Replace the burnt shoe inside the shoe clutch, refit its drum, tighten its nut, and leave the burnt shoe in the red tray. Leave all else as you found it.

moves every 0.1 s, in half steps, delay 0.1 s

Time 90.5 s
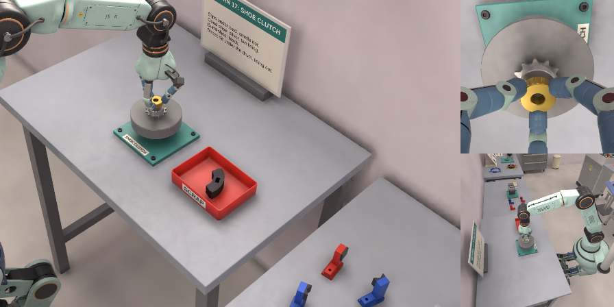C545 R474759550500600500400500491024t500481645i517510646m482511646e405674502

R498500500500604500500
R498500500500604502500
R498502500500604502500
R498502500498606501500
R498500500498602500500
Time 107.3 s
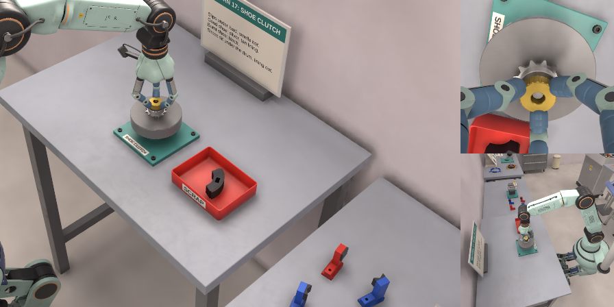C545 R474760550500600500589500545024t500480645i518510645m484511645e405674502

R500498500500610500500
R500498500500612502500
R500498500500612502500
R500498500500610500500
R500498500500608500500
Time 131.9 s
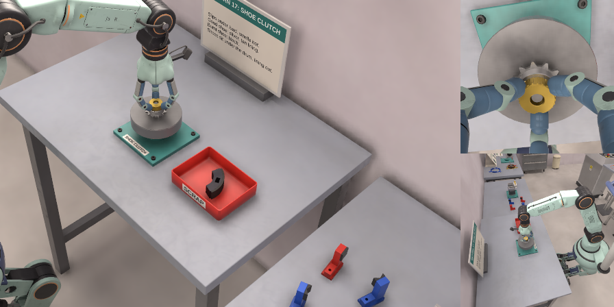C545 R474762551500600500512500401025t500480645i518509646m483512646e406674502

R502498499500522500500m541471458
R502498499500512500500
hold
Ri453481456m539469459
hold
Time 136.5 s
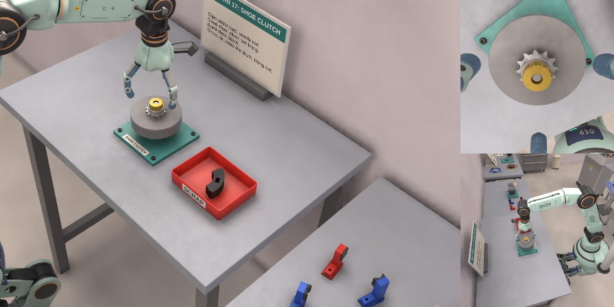C545 R474750550500600501468501405120t500431647i559534647m443534647e403672500

R455432468t500495499
R442448460
R440464460
R445474463
R451480467
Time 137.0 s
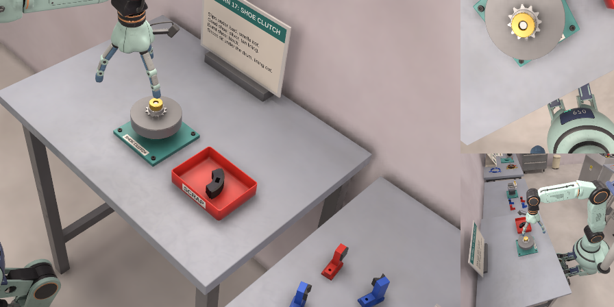C545 R462733542501600501468501405142t500418647i571541647m430541647e390665491

R459484473
R468486479
R479490486
R491496494
hold
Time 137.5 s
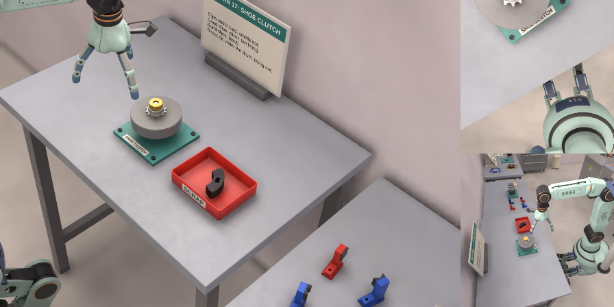C545 R452729535501600501468501405142t500418647i571541647m430541647e380662484

hold
R500500500
hold
hold
hold
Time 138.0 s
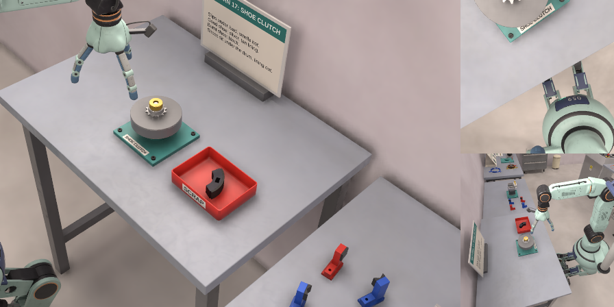C545 R451729535500600500467500405142t500418647i571541647m430541647e380662484

hold
hold
hold
hold
hold
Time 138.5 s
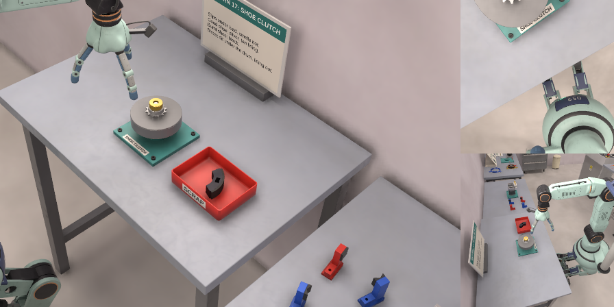C545 R451729535500600500467500405142t500418647i571541647m430541647e380662484

done
